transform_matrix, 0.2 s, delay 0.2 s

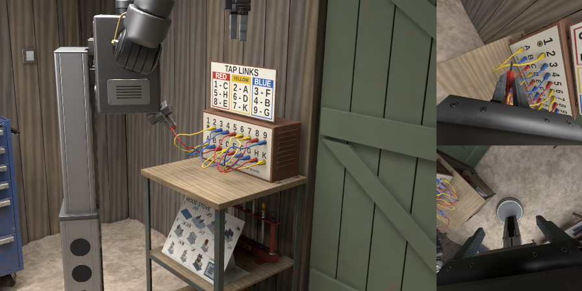R 378 -77 1444, 0 0 -100, 0 -100 0, 110. L 250 625 1013, 60 36 -72, 80 -24 55, 15. Base. Camera 12 -1576 1510, 20 95 -26, 98 -20 2
right matrix: 1.000 0.000 0.000 0.378 0.000 -1.000 0.000 -0.077 0.000 0.000 -1.000 1.444; gripper: 0.110
left matrix: -0.022 0.799 0.601 0.250 0.902 -0.243 0.356 0.625 0.431 0.550 -0.715 1.013; gripper: 0.015
base: 0.000 0.000 0.000

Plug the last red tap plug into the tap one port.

right matrix: 1.000 0.000 -0.001 0.378 0.000 -1.000 0.000 -0.077 -0.001 0.000 -1.000 1.444
left matrix: 0.343 0.687 0.641 0.289 0.639 -0.670 0.376 0.657 0.688 0.280 -0.669 1.031; gripper: 0.000
